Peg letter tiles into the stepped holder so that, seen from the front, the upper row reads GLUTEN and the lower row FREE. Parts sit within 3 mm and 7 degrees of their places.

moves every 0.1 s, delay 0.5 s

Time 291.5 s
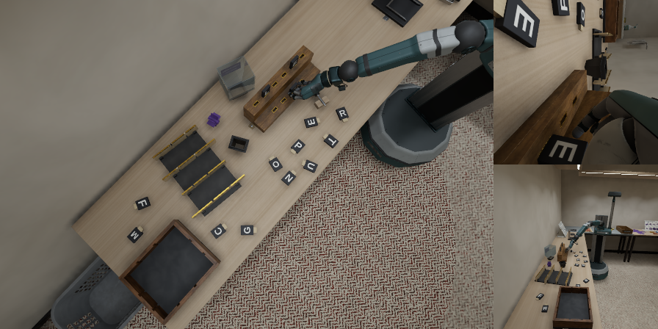C579 R552786390447571546434499425033t515514624i515580625m506544569e674703396

R542496540500506499500
R544497541500506499500
R544497541500507500500
R543497542500507500500
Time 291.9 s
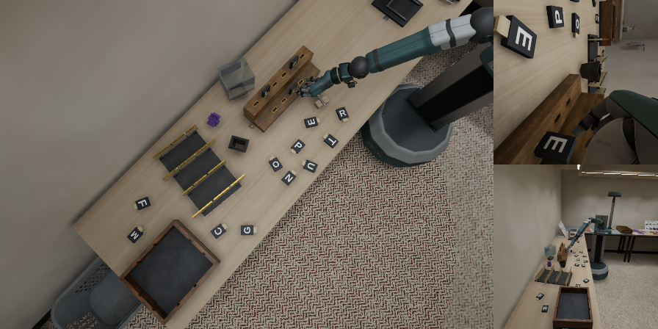C579 R562780394448571547433499426038t515511624i515583625m506544574e679686399

R542497544500508499500
R541497547500508499500
R540496548500509499500
R541495546500509499500
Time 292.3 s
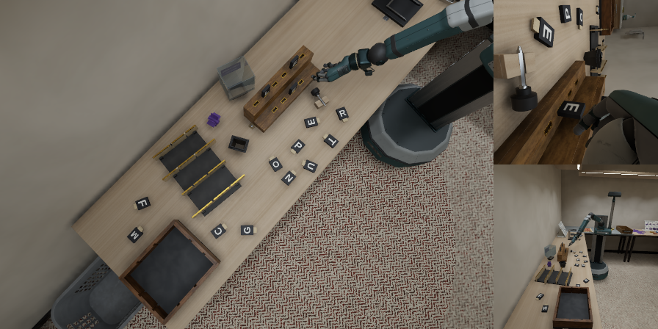C579 R581778410452571551427499432039t515510624i515584625m506544574e685672406

R542495545501509500500
R543496542501509500500
R543496540500509500500
R544496537500509499500
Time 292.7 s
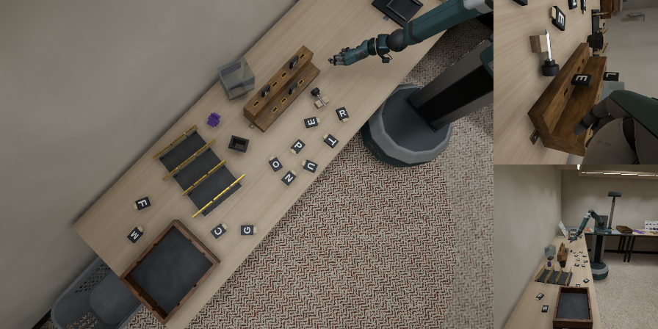C579 R599777429458571556419499441039t515510624i515584625m506544574e692663414

R545496534500509499500
R542496528500508500500
R536496523500507500500
R526498517500505500500
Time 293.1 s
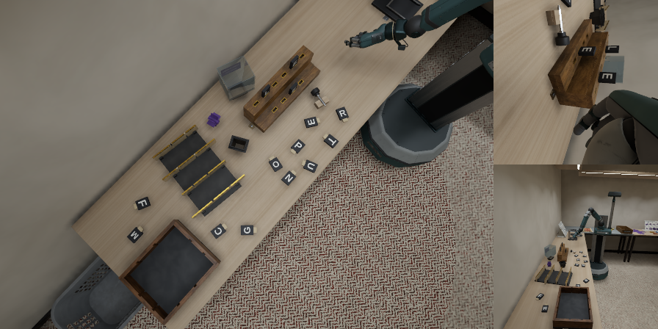C579 R617774447466571562412499452039t515510624i515584625m506544574e700656421

R516499511500503500500
R508500506
hold
R500499501500500500500
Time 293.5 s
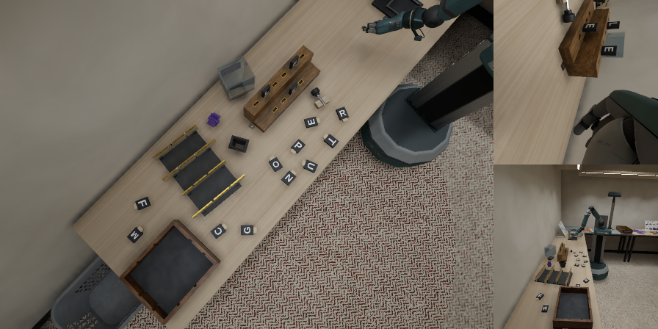C579 R636773459474571566407499464039t515510624i515584625m506544574e707651426

R500499501
hold
hold
B502500503
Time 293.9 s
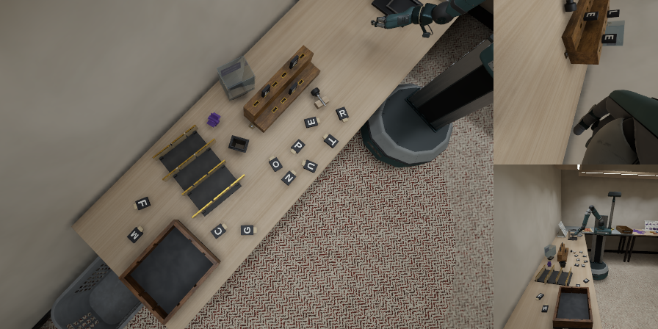C579 R642772463477571567405499468039t515510624i515584625m506544574e709650427

B507500512
B515500526
R499501498 B524501540
B531501552
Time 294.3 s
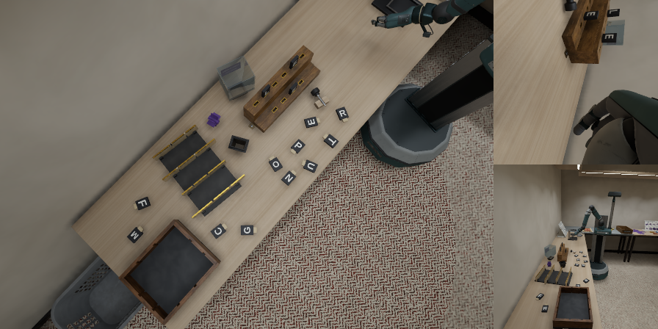C579 R642772463477571567405499468039t515510624i515584625m506544574e709650427

R499500499 B536502561
B540502568
B543503572
R500500499 B544503574
